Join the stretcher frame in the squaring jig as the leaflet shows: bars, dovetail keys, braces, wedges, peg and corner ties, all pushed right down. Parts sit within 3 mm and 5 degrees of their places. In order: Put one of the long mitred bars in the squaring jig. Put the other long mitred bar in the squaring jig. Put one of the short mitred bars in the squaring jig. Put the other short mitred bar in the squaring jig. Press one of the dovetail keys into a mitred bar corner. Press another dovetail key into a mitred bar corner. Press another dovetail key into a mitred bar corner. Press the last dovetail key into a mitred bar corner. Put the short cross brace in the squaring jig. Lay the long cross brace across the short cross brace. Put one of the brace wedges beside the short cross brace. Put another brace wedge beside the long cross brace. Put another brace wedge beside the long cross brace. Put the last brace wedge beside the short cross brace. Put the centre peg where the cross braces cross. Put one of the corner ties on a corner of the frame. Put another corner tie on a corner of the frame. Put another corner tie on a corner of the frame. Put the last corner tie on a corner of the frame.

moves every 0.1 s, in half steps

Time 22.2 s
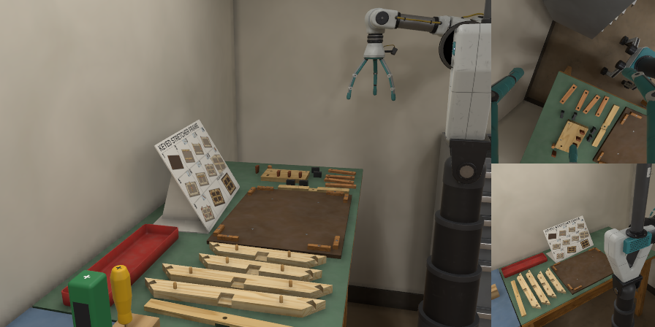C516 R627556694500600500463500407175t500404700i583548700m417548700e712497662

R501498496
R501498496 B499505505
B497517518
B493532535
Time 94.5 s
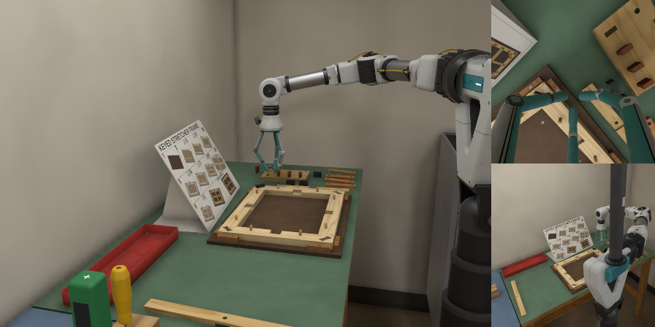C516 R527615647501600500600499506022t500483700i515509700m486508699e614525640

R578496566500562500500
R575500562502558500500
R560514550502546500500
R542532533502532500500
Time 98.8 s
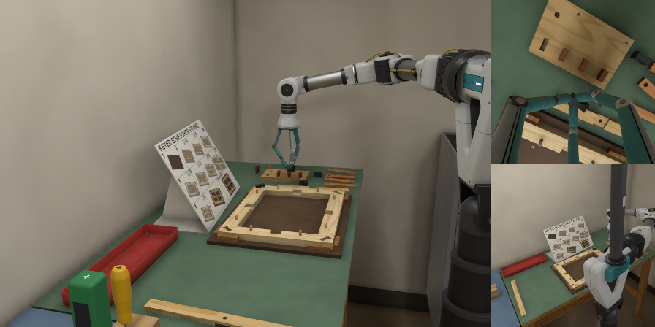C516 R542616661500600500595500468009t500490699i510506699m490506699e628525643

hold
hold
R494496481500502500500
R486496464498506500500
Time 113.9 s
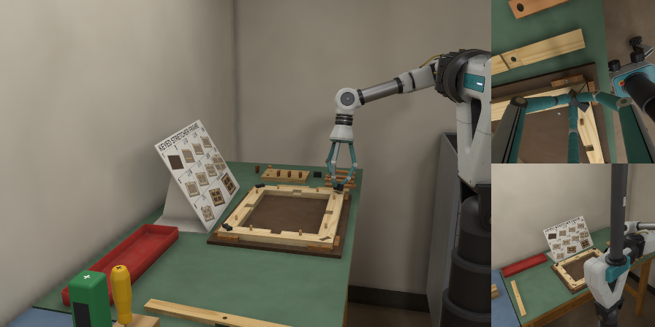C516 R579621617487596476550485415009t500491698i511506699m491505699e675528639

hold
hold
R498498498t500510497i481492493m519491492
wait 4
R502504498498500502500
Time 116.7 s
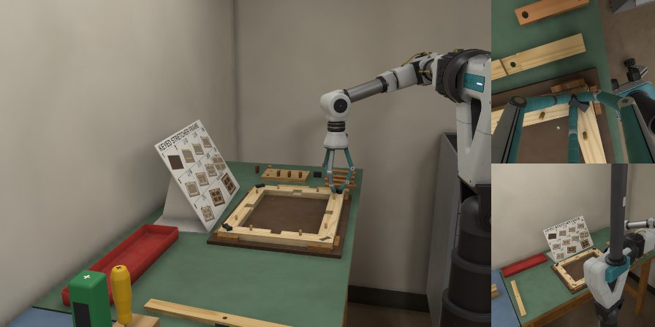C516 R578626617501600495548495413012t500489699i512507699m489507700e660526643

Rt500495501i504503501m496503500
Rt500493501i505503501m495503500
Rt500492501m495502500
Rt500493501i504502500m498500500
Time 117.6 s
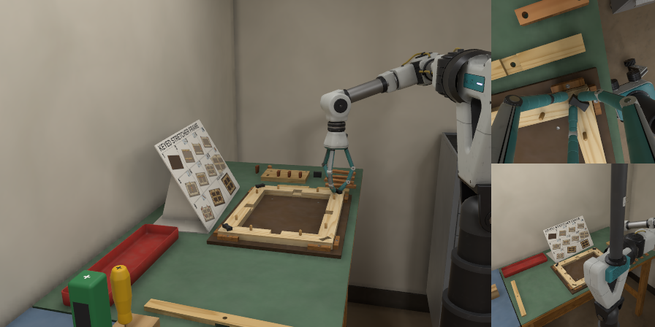C516 R578626617501600495548495413018t500484698i514508698m488507698e660526643

Rt500496502i504502502m495503502
Rt500492503i506504503
R500496498t500491503i507505503m493505503
R502496498t500493502m497502501
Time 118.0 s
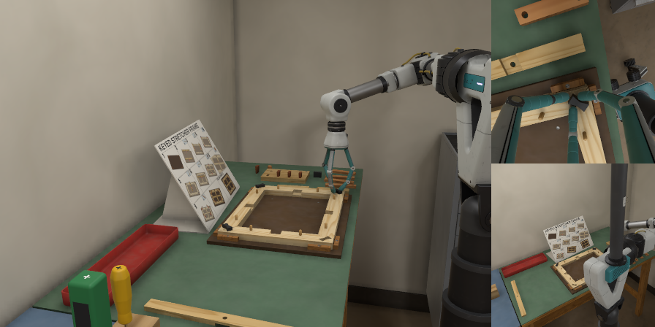C516 R578626617501600495548495413019t500486699i514508699m485508699e660526643

R502496498t500494502m500501500
Rm501499500
Rt500496501i500500499m501499499
Ri498499500
Ri498499500
Rt500498500i498499500
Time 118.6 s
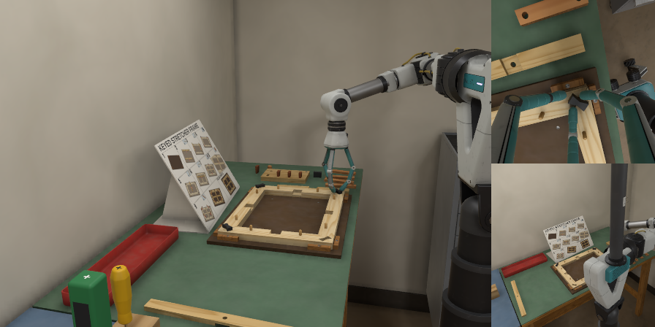C516 R578625617501600495548495413024t500480700i516509700m485508699e660526643

Rt500499500
hold
Rt500501500
hold
R500488498t500501500
R500472496t500501500
R499452508500496500500t500501500
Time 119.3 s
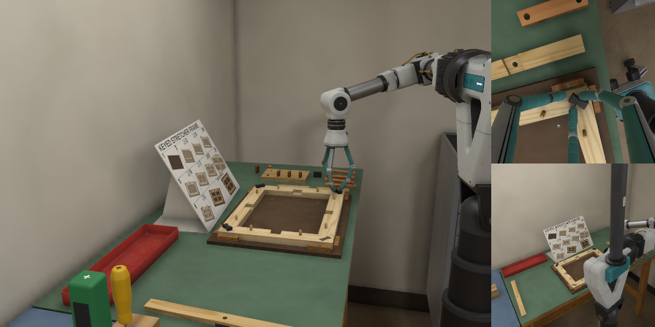C516 R578624617501600495548495413023t500481700i515509700m485508699e661526643

R499438528500490500500t500501500
R494442562502480500500
R490460596502468500500e513504496
R487482621504458500500e502508498
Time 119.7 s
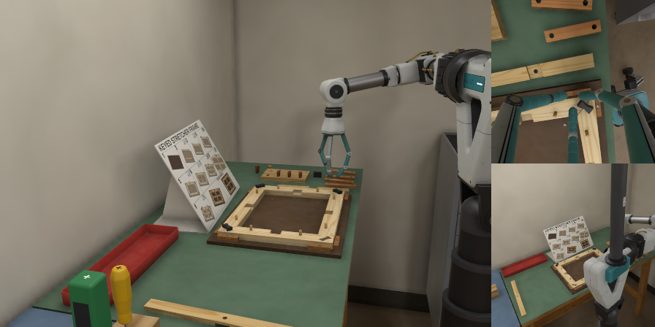C516 R577615626501600495557496418023t500482700i515509700m485508699e663526642

R485494633504454500500
R485498635504454500500
R485496635504454502500
R485496635504454502500
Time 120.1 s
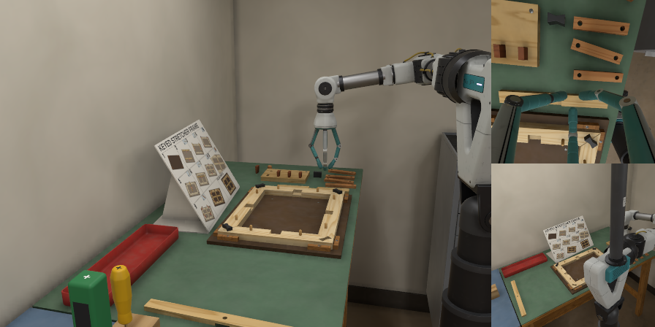C516 R574615652502600496578496438023t500482700i515509700m485508699e661526642

R487496635506452503500
R487498635506454503500
R488496631506454503500
R490506614504460502500
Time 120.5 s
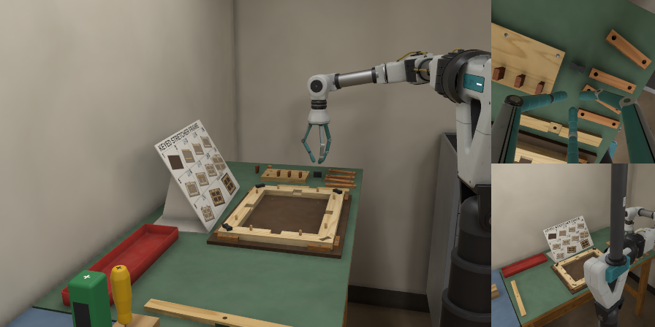C516 R572615675501600498592498461023t500482700i515509700m485508699e655526643

R493520590504468502500
R495534558504480502500
R499542528
R499534508
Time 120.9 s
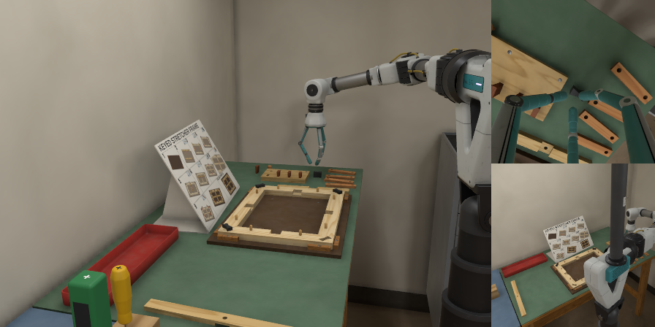C516 R571621685500600499596499472023t500482700i515509700m485508699e648526644

R502520498
hold
hold
hold
hold
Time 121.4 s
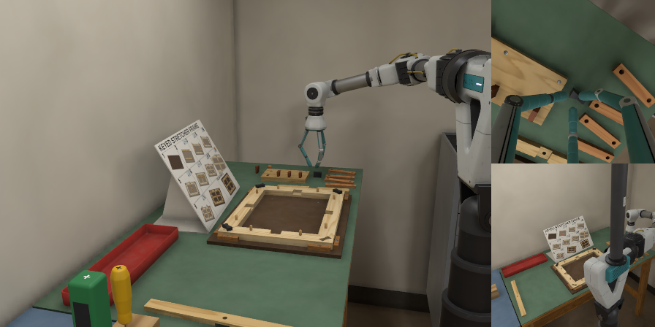C516 R571623686500600500596500472023t500482700i515509700m485508699e648526644

hold
R502496496
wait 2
R505508495500498500500
R507522493
R507534493
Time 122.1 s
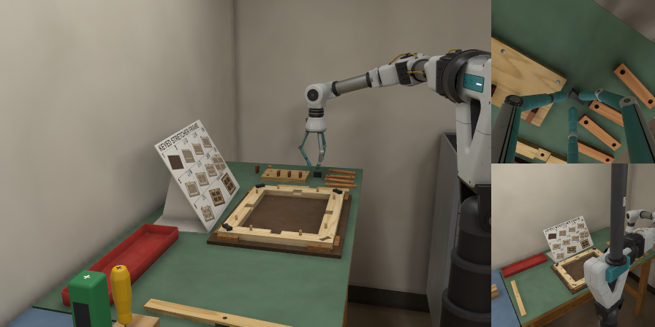C516 R571625685500600500596500473023t500482700i515509700m485508699e648527644

R507536495
R504528497
R502520496
hold
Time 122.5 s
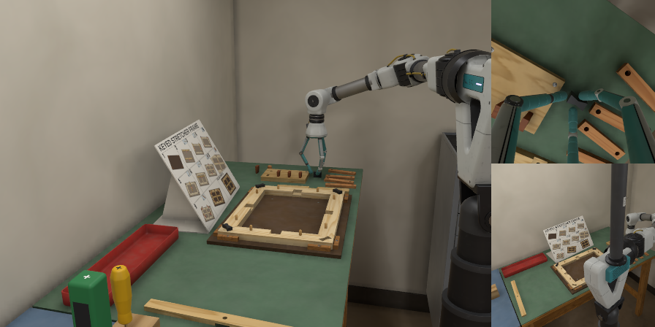C516 R572630685500600500596500473023t500482700i515509700m485508699e647527644

hold
hold
Rt500504500i497498500m502499501
Rt500506500i495497500m504498501
Rt500506500i495497500m504498500
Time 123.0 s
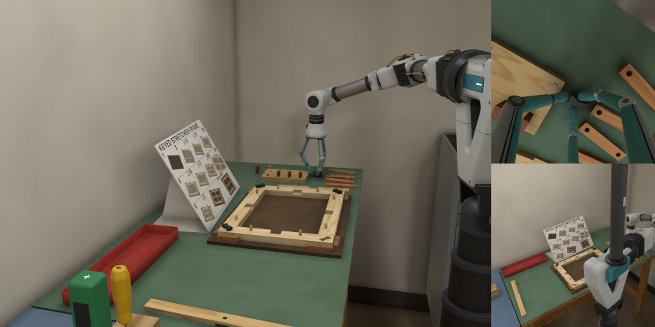C516 R571631685500600500596500473017t500486700i512507700m486508700e646527644

Rt500506500i495497500m505497500
Rt500506500i495497500m505497500
Rt500503499i496498499m504498499
Rt500507496i490494495m510494495
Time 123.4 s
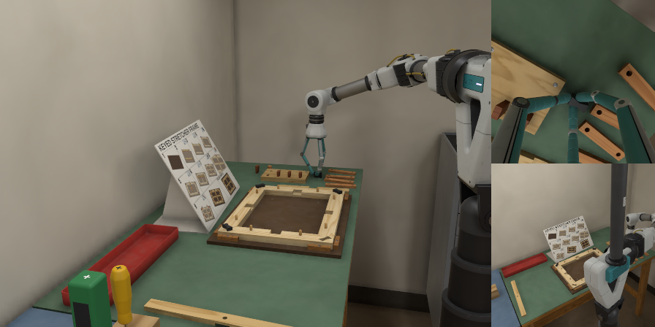C516 R571631685500600500596500473011t500490701i510506701m489506701e646527644

Rt500512494i483490492m516491492
Rt500514494i482489491m518490491
R502494496m518491492
R502492496
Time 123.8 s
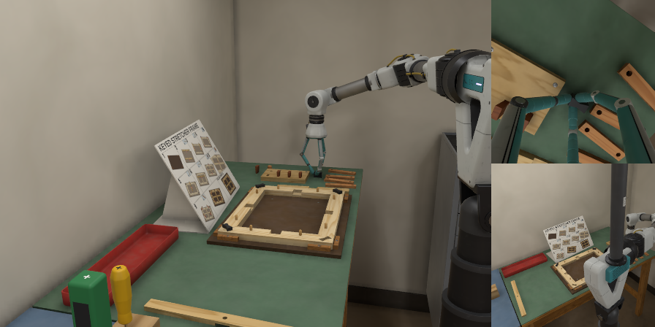C516 R571631685500600500596500473008t500491699i509505699m490506699e646527644

R502486498t500512496i482490492
R502482496
R502472496
R502462496
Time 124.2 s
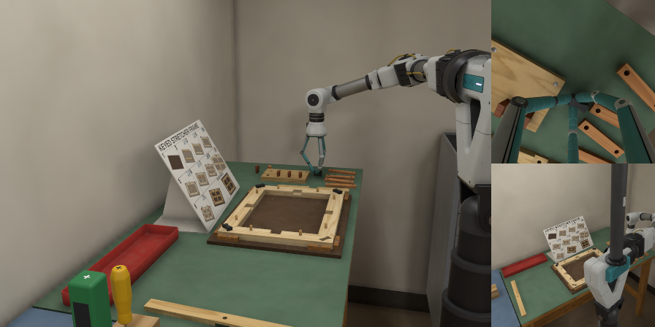C516 R571628685500600500596500473008t500491699i509505699m490506699e647527644

R502446496
R502434496
R502436496
R500448498
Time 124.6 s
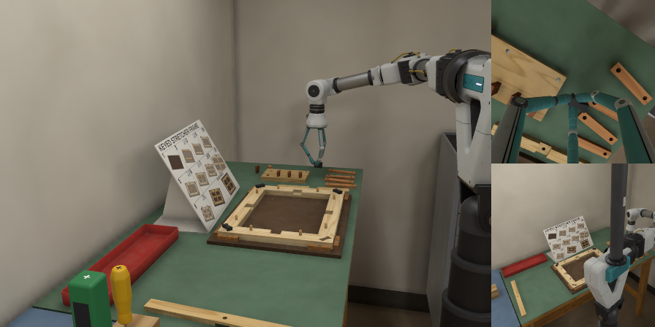C516 R571619685500600500596500473008t500491699i509505699m490506699e650526644

R502470496
R502484498
hold
hold
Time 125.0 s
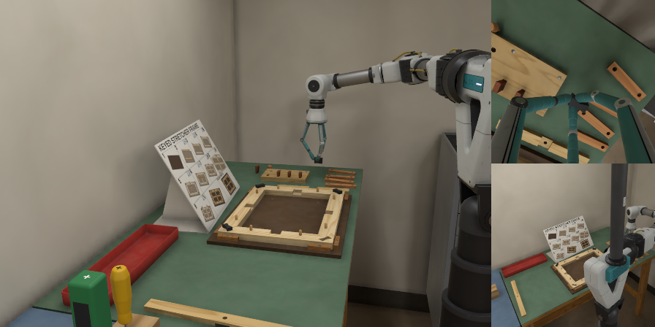C516 R572616685500600500596500473008t500491699i509505699m490506699e650526644

hold
R498496480500496500500
R497496457500494498500
R493498425502490498500
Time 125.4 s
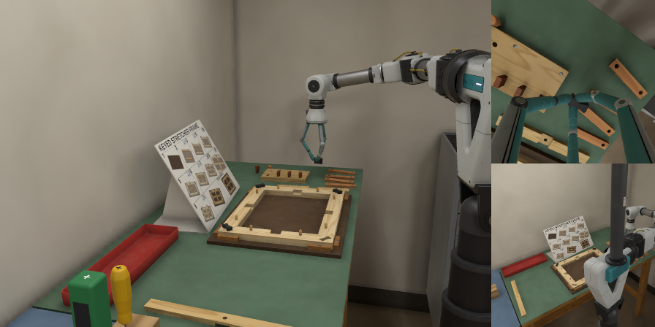C516 R571616682501600500597499475008t500491699i509505699m490506699e651525644

R489498396504486497500
R486498373504484497500
R485496361505482495500i481491491
R485496359503482494500
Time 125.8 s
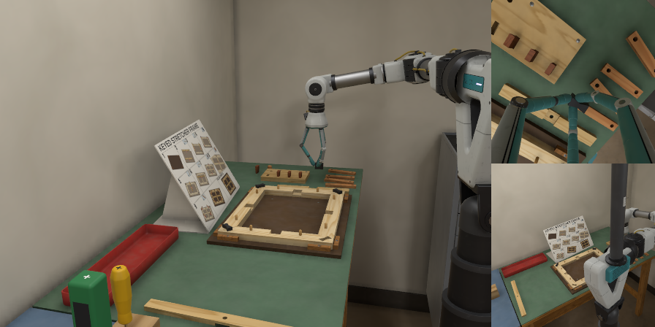C516 R568616661503600504599498484008t500491699i509505699m490506699e653525644

R486496357503482494500
R486498357502482496500
R484498355504480497500
R484498355504480497500
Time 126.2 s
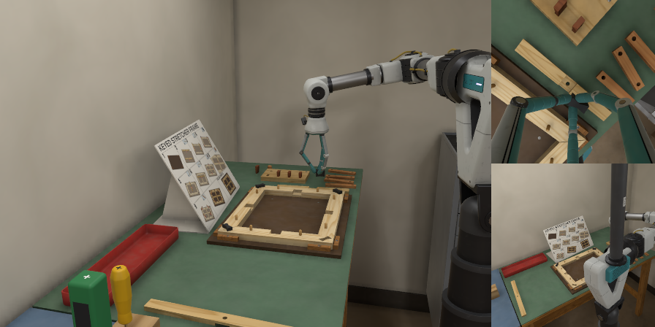C516 R566616638504600507600496495008t500491699i509506699m490506699e650525644

R484496355504480497500
R484496357504482497500
R486498357504482497500t500511496m519492492
R486498357505482495500
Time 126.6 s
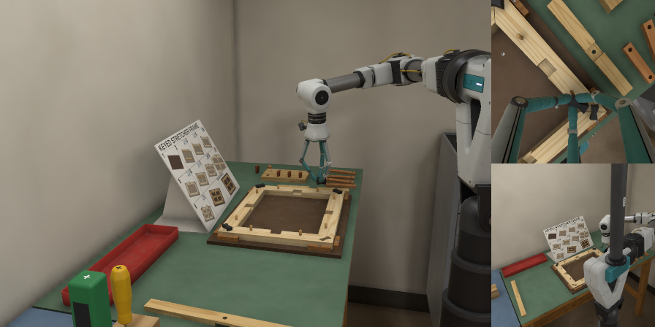C516 R563616614505599511600494506008t500491699i509506699m490506699e639527644

R486498355504480497500e397492489
R486498357504480497500e385478482
R485496359504482497500
R486496357504482497500
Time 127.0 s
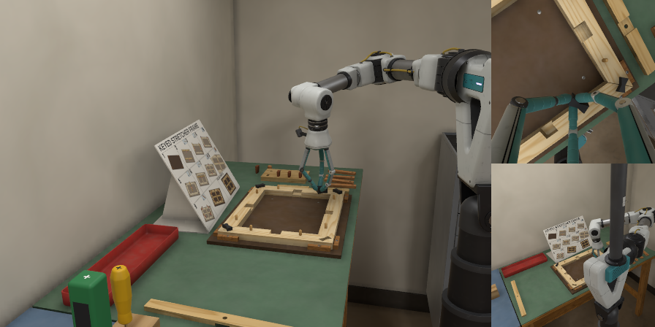C516 R560616591506599514598491517008t500491699i509506699m490506699e620525641

R486498357504482497500
R486498357506480499500
R487498357506480499500
R488498355506482499500e364504415
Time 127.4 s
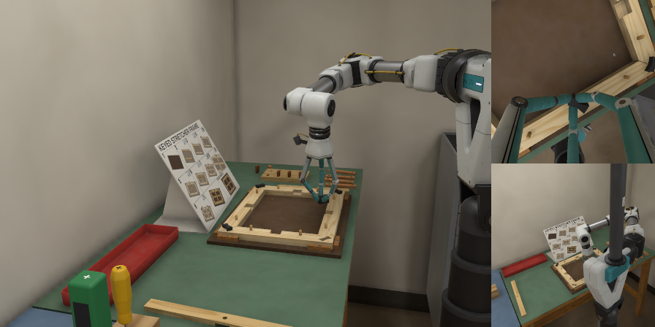C516 R557616567506598519596489528008t500491699i509506699m490506699e595525632

R486498355504482499500e367500401
R486498355504482499500e374502392
R486498357504480499500
R487498359506480499500
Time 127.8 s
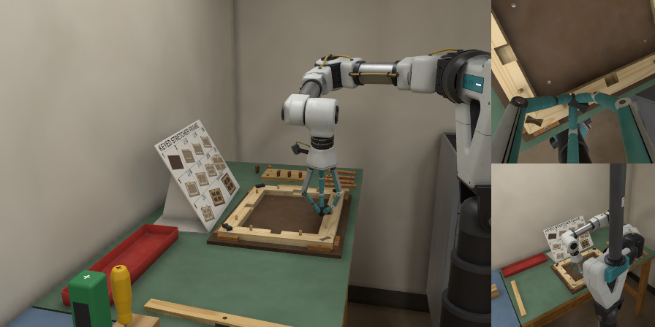C516 R554616543505597523592487537008t500491699i509506699m490506699e572526613

R489500364506482499500
R490506382504486500500
R493516406504488500500
R495526441
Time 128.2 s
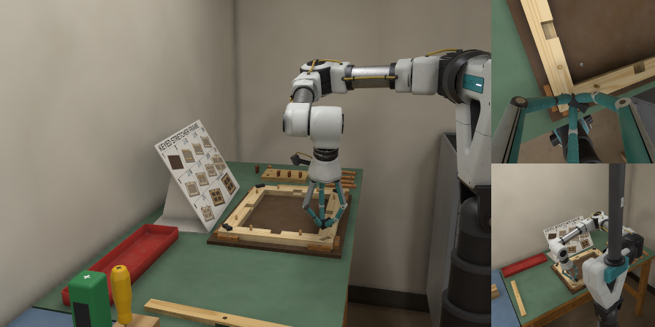C516 R552617524503596527588485545008t500491699i509506699m490506699e558528593

R500530468
R499522488
R502512496
hold
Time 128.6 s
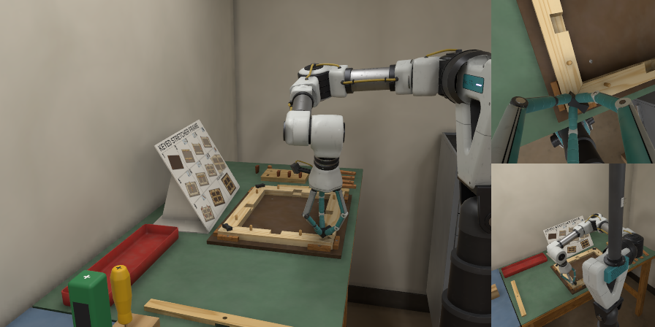C516 R551621522503596527588485545008t500491699i509506699m490506699e556531589

hold
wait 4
R500498500
Rt500510497i481491492m520492492
hold
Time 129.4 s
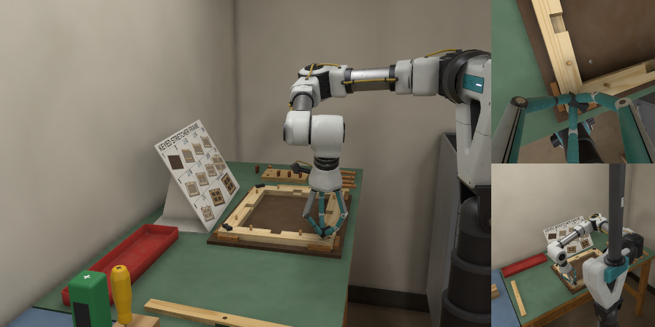C516 R551621522502596526588485545008t500491699i509506699m490506699e556531589

hold
R500504496500498500500
R500510496500496500500
R500512498497496506500
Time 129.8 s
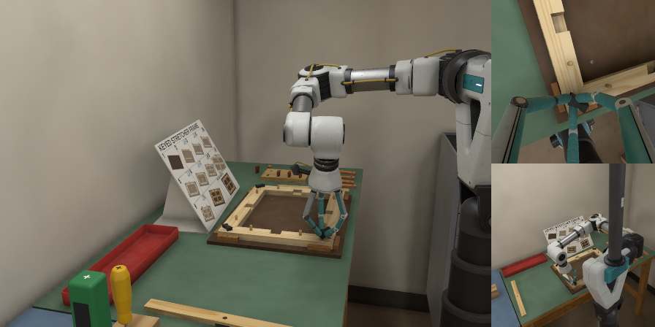C516 R551622522502596526587485547008t500491699i509506699m490506699e556531589

R502508498493496511500
R506504501486498512500
R508500503481498508500
R503500506474500497500
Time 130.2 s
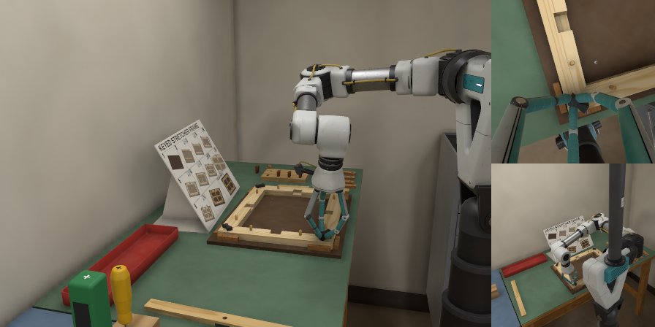C516 R551623522496598519587494548008t500491699i509506699m490506699e559532594

R499500510469500488500
R497502512471500486500
R495502509477500489500
R498502504
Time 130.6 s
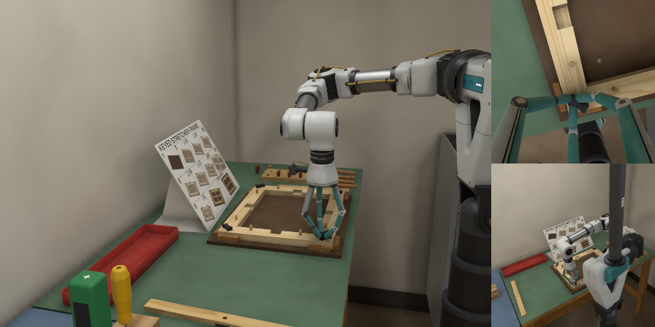C516 R551624523503600503587496549008t500491699i509506699m490506699e566534605

hold
hold
hold
hold
R502504498
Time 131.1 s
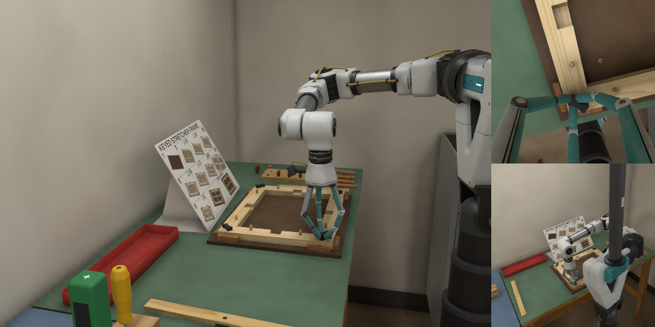C516 R551624523504600502587496549008t500491699i509506699m490506699e567535606

R502508498t500508498i485493494m515494494e502498502
R502510498t500503499i495498498m505498498
Rt500499500i501500500m499500500
Rt500498500i501500500m499500500
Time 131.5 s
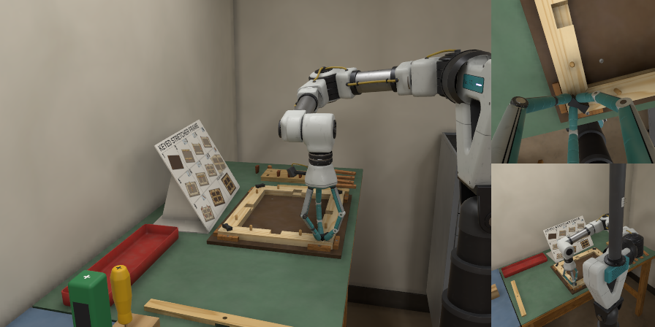C516 R551626523504600502587496549011t500490699i510507699m488507699e567535606

Rt500497500i502501500m499501500
Rt500497500i502501500m498501500
Rt500494500i505502500m496502500
Rt500493501i505502500m495503500
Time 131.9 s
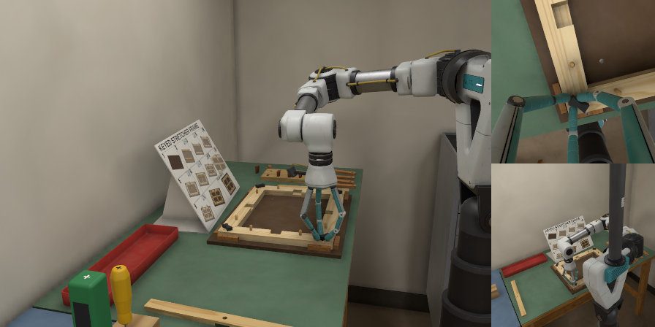C516 R551626523504600502587496549015t500488698i511507699m487507699e567535606

Rt500493501i505503500
Rt500494502i504502501m497502501
Rt500494502i501501501m499500501
Rt500497501i499499500m501499500
Rt500505499i492495498m508495498
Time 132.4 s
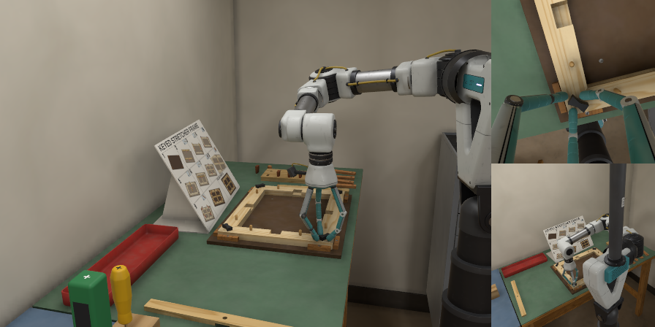C516 R551625523504600502587496549024t500484699i516510700m483510700e567535606

Rt500510497i486492495m514492495
Rt500498501i501501501m500500501
Rt500493502m496503502
Rt500491503i506504502m495504502
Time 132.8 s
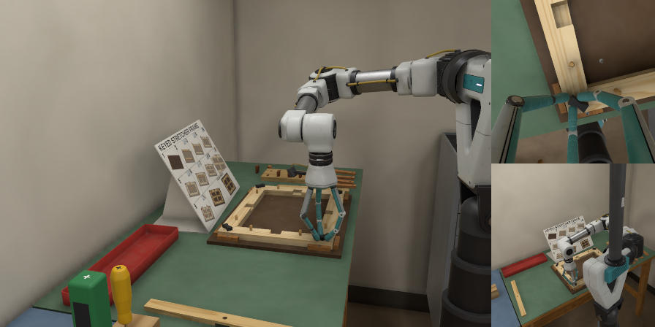C516 R551626523504600502587496549017t500486699i513508699m487507699e567535606

R502500498t500493502i505503501
R500498498t500494502m497503501
R500496498t500494502
Rt500494502i500500501m499501500
